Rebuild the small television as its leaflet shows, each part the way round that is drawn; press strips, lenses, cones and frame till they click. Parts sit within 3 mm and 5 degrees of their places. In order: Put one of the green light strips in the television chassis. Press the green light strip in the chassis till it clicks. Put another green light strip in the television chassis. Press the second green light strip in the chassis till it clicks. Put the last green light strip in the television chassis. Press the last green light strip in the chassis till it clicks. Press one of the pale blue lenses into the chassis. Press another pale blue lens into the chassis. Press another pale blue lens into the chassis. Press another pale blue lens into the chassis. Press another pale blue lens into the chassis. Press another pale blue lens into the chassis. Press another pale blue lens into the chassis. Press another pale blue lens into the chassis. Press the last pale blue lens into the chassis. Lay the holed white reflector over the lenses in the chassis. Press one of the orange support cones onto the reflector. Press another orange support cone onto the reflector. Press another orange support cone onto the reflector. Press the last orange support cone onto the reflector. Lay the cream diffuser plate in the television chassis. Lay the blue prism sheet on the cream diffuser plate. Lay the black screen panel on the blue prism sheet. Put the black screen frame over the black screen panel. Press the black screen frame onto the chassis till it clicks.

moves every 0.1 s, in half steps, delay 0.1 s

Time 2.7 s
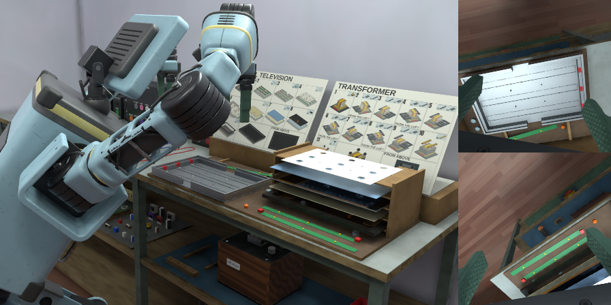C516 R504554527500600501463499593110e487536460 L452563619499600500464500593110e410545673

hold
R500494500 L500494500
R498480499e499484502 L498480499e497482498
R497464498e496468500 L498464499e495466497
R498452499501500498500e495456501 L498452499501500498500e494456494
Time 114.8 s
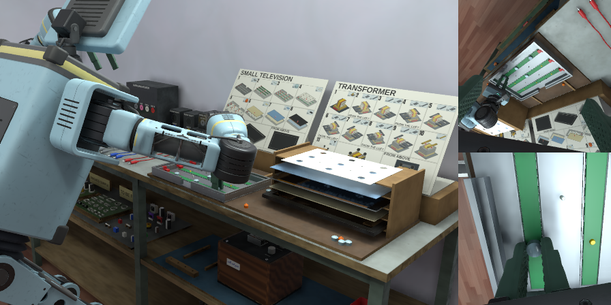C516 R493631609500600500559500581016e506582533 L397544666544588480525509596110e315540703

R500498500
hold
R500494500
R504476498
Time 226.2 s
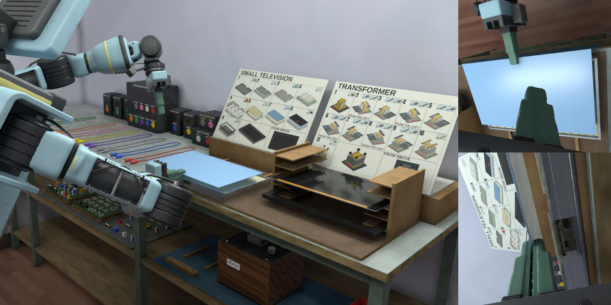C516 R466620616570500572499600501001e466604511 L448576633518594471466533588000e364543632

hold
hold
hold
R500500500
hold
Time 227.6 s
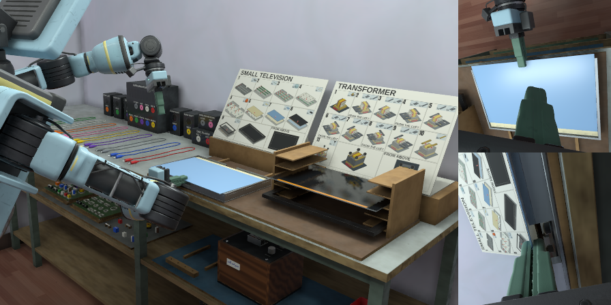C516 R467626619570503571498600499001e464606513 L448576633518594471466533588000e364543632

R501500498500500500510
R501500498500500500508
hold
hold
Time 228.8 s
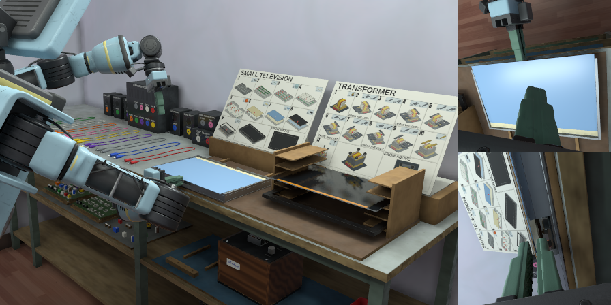C516 R464626615570503571497600498007e465606512 L448576633518594471466533588000e364543632

hold
hold
R500506500501498498500
R499512502502498497500
R507510508502500497500
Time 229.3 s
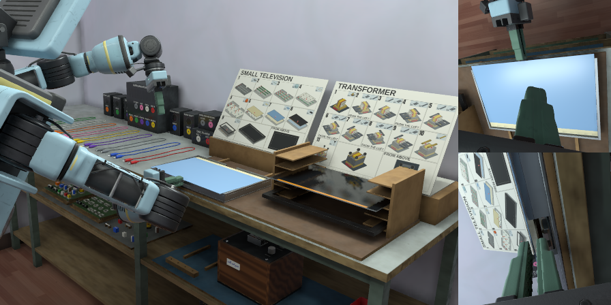C516 R464626615570502572498600499007e465606512 L448576633518594471466533588000e364543632

R514502515
R518498517
R516498516
R514500513
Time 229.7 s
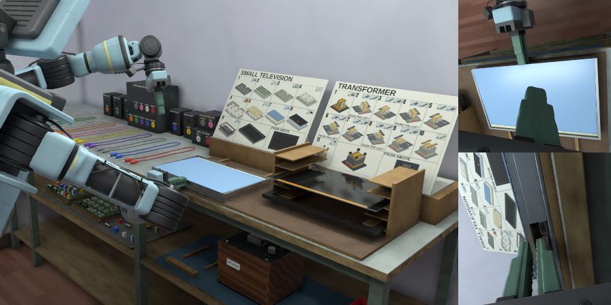C516 R467627618570501571499600500007e464606513 L448576633518594471466533588000e364543632

R508500510
R497502498
R485500486e503498495
R483500481e505498491
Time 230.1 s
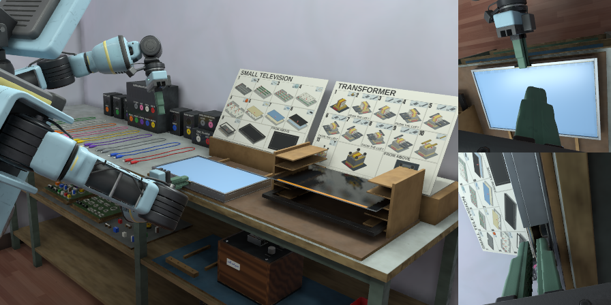C516 R467627619570501572499600500007e464606514 L448576633518594471466533588000e364543632

R487500483
R492502490
hold
hold
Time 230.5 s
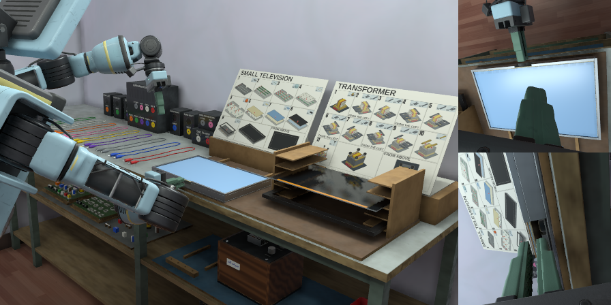C516 R465627616570501572499600500007e464606512 L448576633518594471466533588000e364543632

hold
R515492483
R532484461502500501507
R558476441e536468431
R579472428e540454415
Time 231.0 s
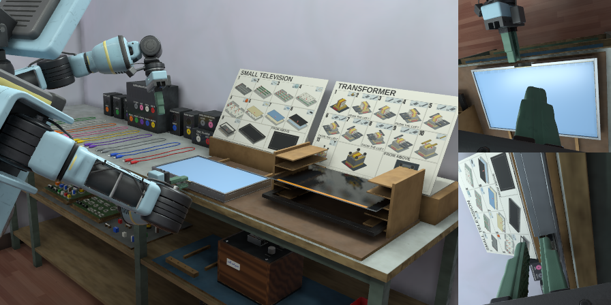C516 R472624609570501572499600500014e469603504 L448576633518594471466533588000e364543632

R591468423e538448404
R594468423e527450402
R597468425e519450404
R598468427e511448409
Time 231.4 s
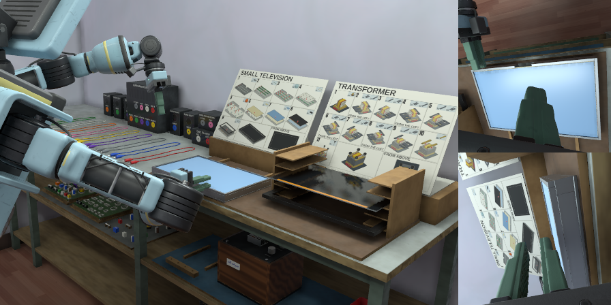C516 R492617592570500572499600500014e475592483 L448576633518594471466533588000e364543632

R599472430e503452419
R602472432e498456425
R603472435e494460434
R603472435e492464442
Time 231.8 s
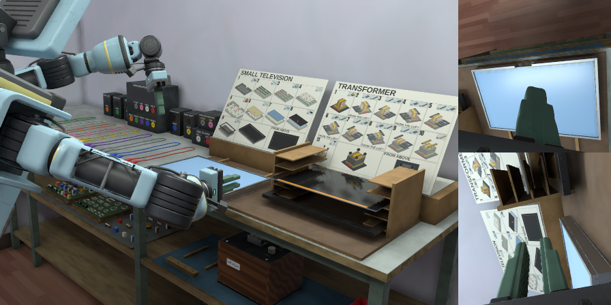C516 R512612579570500572499600501014e475584470 L448576633518594471466533588000e364543632

R604472433e491466448
R602472432
R601470434
R600472436
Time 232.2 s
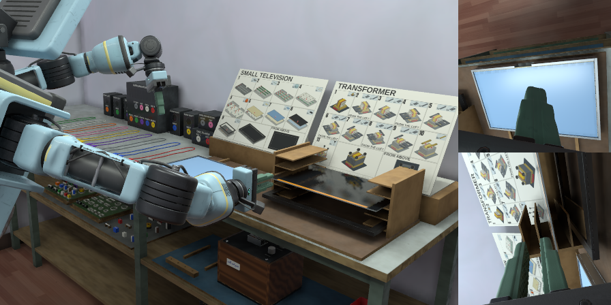C516 R534605565570500572499600501014e474577458 L448576633518594471466533588000e364543632

R593478441
R579480449
R559484463
R537490476
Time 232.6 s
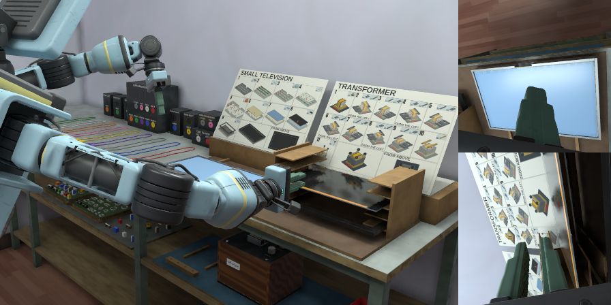C516 R554600552569500572499600501014e472575454 L448576633518594471466533588000e364543632

R519496488
hold
hold
hold
R507522508e508504518
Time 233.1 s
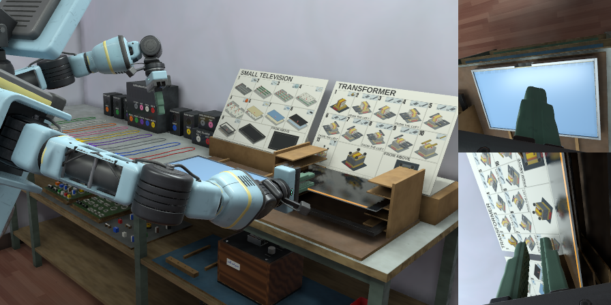C516 R556599551570500572499600501014e472575454 L448576633518594471466533588000e364543632

R514546515
R518554520
R518554520
R522534522
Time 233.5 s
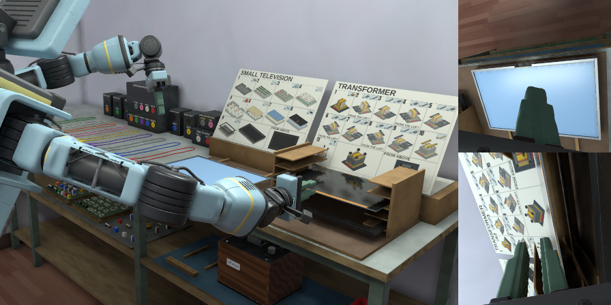C516 R559609554569500572499600501014e474580462 L448576633518594471466533588000e364543632

R523518525
R524506526
R525500524
R524498523
